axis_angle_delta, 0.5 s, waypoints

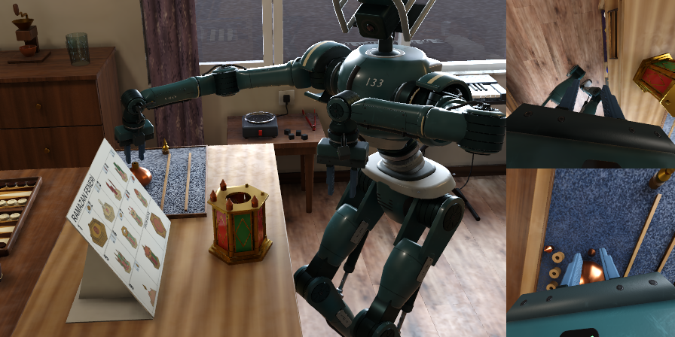R 542 -561 72, -2 -26 -97, -100 3 1, 33. L 338 192 197, 0 0 -100, 60 -80 0, 40. Base. Camera 1233 1194 880, -49 -76 -42, -83 56 -3

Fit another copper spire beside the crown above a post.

right position: 0.1 0.0 -1.8; rotation: -0.78 -0.61 0.16 0.4
left position: 0.0 0.0 0.0
base: 0.0 0.0 0.0
